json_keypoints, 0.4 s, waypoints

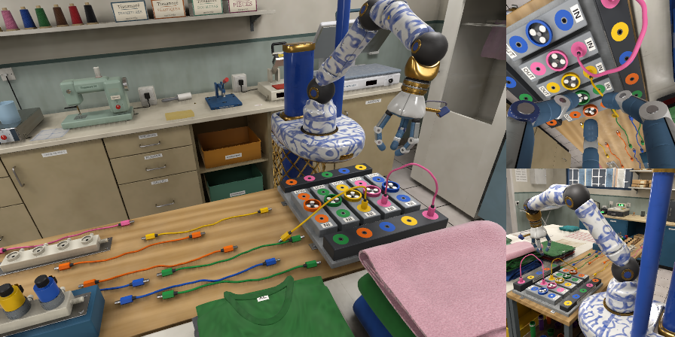R 553 -43 246, -1 -21 -98, 59 -79 17, 31, tips 0 -24 147, 20 12 146, -20 12 147. Base. Camera 1161 -591 612, -85 22 -48, 28 96 -7
{"arm": {"points": [554.7, -17.3, 362.9, 538.0, -22.6, 241.5, 568.1, -63.3, 249.9], "thumb": [0.0, -23.9, 146.5], "index": [20.4, 11.8, 146.4], "middle": [-20.2, 11.9, 146.6]}, "base": [0.0, 0.0, 0.000]}

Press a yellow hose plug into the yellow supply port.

{"arm": {"points": [565.2, -94.8, 355.5, 559.9, -101.9, 233.1, 567.4, -151.1, 246.4], "thumb": [0.0, -23.7, 145.4], "index": [21.2, 12.1, 146.6], "middle": [-20.5, 12.2, 146.7]}, "base": [0.0, 0.3, 0.000]}
